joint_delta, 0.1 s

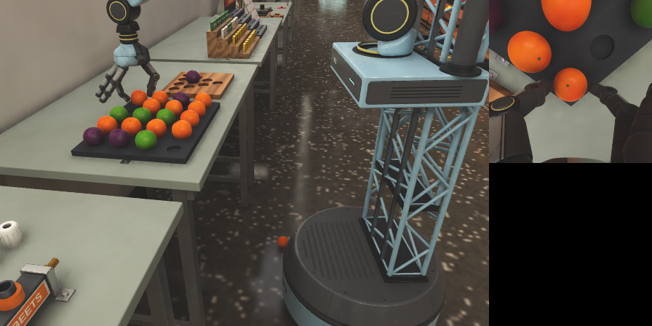R joints 16 52 4 80 -4 48 -41, 828 -181 876, 0 1 -100, 87 50 0, 60, tips 0 -43 176, 30 125 157, 0 40 178, -30 125 157. Torso joints 518. Camera 448 1068 1318, 1 -86 -51, -100 0 -2

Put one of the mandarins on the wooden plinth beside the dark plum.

R497506497502497489503481t500505500i500500500m500495500r500500500
